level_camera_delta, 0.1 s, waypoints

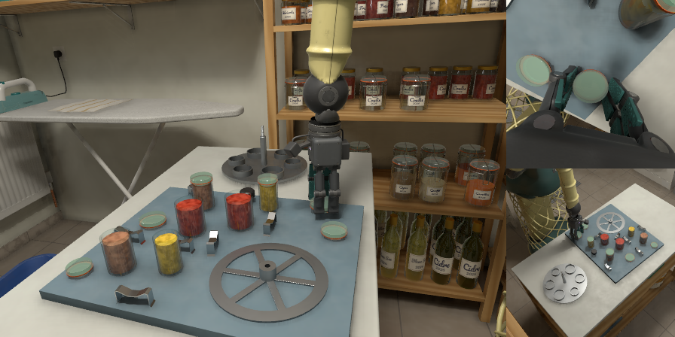R 131 361 703, -1 100 0, -2 0 100, 55. Base. Camera 410, -2 37 93, 100 6 0

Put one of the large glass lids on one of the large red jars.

R480447495500501501491 B500500500
